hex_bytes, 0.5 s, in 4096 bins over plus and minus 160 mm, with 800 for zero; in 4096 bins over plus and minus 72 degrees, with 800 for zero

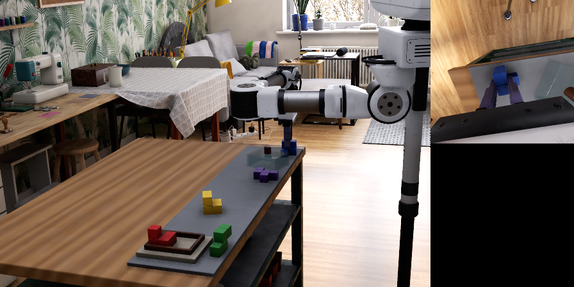R 218 546 1908, 0 100 -1, -26 0 -97, 23. Base. Camera 1466, -1 27 96, 100 4 0

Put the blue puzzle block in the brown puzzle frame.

7D78874627F78066F9E16800800800
